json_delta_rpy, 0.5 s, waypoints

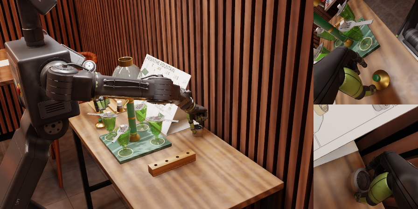R 639 -69 39, 11 -16 -98, 87 49 1, 35, tips 15 10 124, 15 77 126, 6 44 68, -10 40 60, -21 40 54. L 297 277 82, 0 0 -100, 0 100 0, 30, tips 15 -16 125, 15 -78 126, 7 -44 74, -10 -40 66, -21 -39 60. Base. Camera -186 -1270 858, 42 80 -43, 87 -49 -7

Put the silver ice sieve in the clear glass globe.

{"right": {"position": {"x": -0.6, "y": -0.2, "z": 17.9}, "grip": 0.21, "thumb": {"thumb_x": 1.0, "thumb_y": 12.4, "thumb_z": -0.9}, "index": {"index_x": 1.1, "index_y": -12.1, "index_z": -1.5}, "middle": {"middle_x": 0.0, "middle_y": 1.1, "middle_z": -4.9}, "ring": {"ring_x": -0.9, "ring_y": 1.6, "ring_z": -3.8}, "little": {"little_x": -0.5, "little_y": 1.0, "little_z": -3.0}}, "left": {"thumb": {"thumb_x": 0.1, "thumb_y": 0.2, "thumb_z": 0.0}, "index": {"index_x": 0.0, "index_y": -0.1, "index_z": 0.0}, "middle": {"middle_x": 0.0, "middle_y": 0.0, "middle_z": 0.1}, "ring": {"ring_x": 0.0, "ring_y": 0.0, "ring_z": -0.4}, "little": {"little_x": 0.6, "little_y": 0.0, "little_z": -0.7}}, "base": {"forward": -0.1, "left": 0.0, "turn_left": 0.0}}
